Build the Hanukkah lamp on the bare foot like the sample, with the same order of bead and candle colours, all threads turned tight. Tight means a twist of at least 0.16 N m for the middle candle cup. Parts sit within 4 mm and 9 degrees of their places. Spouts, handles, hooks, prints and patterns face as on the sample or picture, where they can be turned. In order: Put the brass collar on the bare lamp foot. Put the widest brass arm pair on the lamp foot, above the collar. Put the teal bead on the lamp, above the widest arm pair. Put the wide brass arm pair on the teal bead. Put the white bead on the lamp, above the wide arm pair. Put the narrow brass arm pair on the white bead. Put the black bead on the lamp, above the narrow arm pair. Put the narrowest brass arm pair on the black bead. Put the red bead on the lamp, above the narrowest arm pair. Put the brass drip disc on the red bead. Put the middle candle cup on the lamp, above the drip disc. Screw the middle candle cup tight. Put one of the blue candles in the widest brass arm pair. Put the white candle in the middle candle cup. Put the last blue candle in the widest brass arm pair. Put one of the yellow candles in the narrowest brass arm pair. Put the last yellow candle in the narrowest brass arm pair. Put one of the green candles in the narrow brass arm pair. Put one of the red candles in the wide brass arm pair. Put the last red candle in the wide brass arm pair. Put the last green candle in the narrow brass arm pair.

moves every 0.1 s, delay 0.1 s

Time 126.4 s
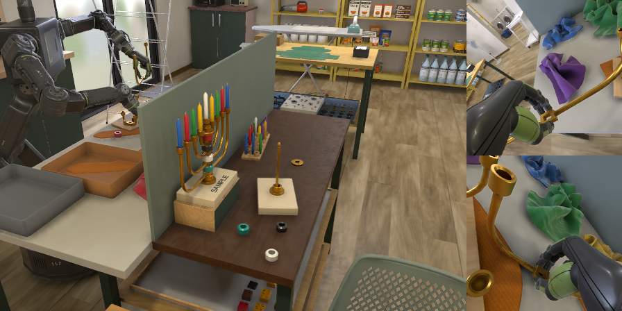C527 R404671659500600500599500513015t515531624i524560625m506560625r490540561l479540556e333614594 L377638763502600499400502496014t515469624i524439625m506439625r490458556l478458551e309575825

hold
Rr500501497l500501498
hold
R499500500
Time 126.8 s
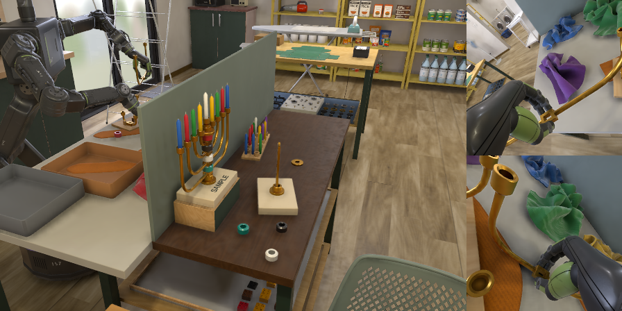C527 R404671659500600500599500514015t515531624i523561625m506560625r490541558l478540553e333614594 L377638763502600499400502496014t516469624i524439625m506439625r490458556l478458551e309575825

Rr500501499l500501499
hold
hold
R499492500r500501499l500500499
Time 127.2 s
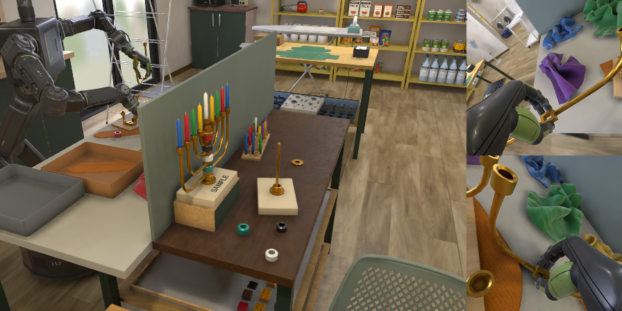C527 R404671659500600500599500514015t515531624i523561625m506560625r490542557l478542552e333614594 L377637764502600499400502496014t516469624i524439625m506439625r490458556l478458551e309575825

R499483500
R500476500
R498473500
R495466502
